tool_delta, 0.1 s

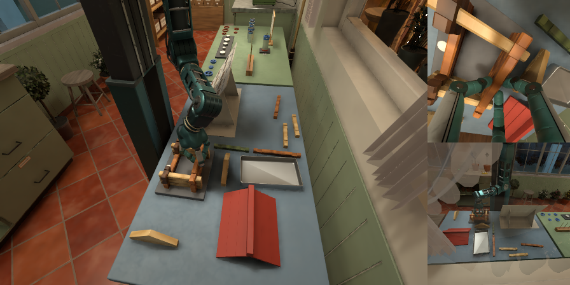R -67 576 482, 12 99 -4, 97 -13 -19, 21, tips 0 -22 153, 14 8 152, -15 9 151. Base. Camera 666, -2 71 70, 100 3 0

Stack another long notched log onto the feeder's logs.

R502499501500500502485t500506498i498496499m501496499 B500500500
